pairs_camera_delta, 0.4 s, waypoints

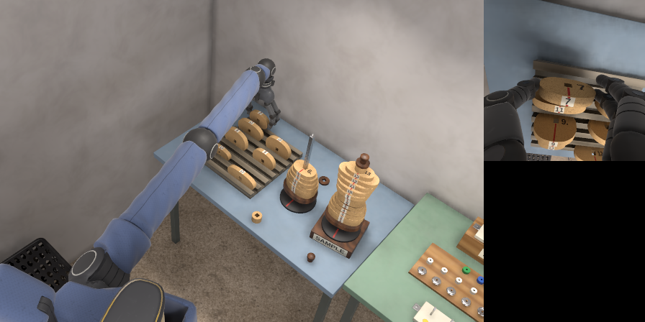R 80 -198 2312, -7 68 73, 80 47 -36, 98, tips 0 -54 178, 15 68 178, -15 65 179. Base. Camera 1645, 7 -68 -73

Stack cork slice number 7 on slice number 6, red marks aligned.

position x=+4 y=-41 z=-44 grip=-15 thumb thumb_x=+0 thumb_y=+16 thumb_z=-1 index index_x=+0 index_y=+0 index_z=+0 middle middle_x=+0 middle_y=-21 middle_z=+0 | base forward=+0 left=+0 turn_left=+0.0
